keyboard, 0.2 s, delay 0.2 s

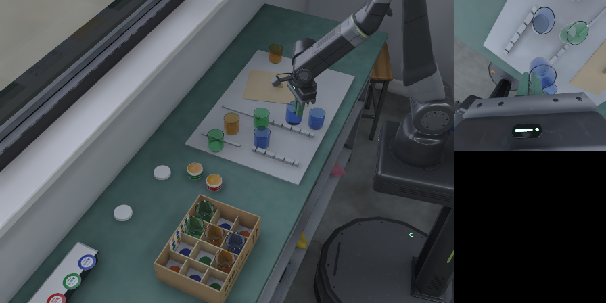R 215 1080 1207, 0 100 1, -33 -1 94, 5. Base. Camera 2066, -1 72 69, 100 1 0

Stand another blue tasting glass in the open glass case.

> a26 s41 x5
